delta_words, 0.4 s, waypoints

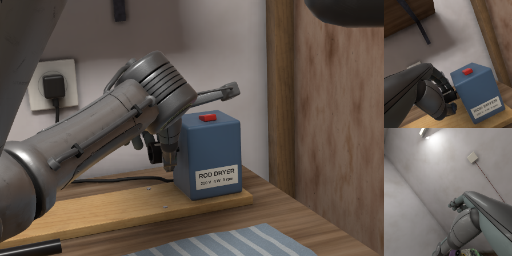R 956 72 542, -19 18 97, 94 -25 23, 114, tips 18 -13 147, 25 124 148, 5 125 149, -15 125 145, -33 123 122. L -58 266 902, 4 86 50, 30 47 -83, 39, tips 18 -28 148, 25 -84 149, 5 -85 149, -15 -85 145, -33 -87 130. Camera 1180, -1 25 97, 100 5 0

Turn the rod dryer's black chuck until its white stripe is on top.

R right 0 tipaway 0 L away 1 close 24t501483497i500509499m499505499r500505500l500505500
